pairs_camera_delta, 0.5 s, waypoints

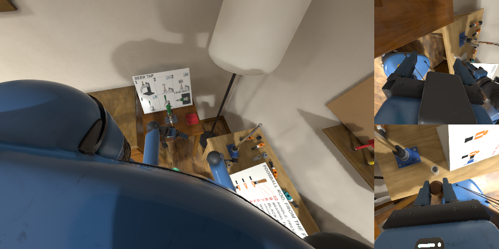R 241 260 810, 46 40 79, 11 86 -50, 31. L -46 85 848, 62 30 72, 77 -7 -63, 94. Base. Camera 980, 0 -49 -87

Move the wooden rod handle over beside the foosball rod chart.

R: position x=+28 y=+75 z=+5 rotation rx=+1.1 ry=+5.9 rz=+5.5 grip=-10 | L: position x=+0 y=+0 z=+0 | base forward=+0 left=+0 turn_left=+0.0
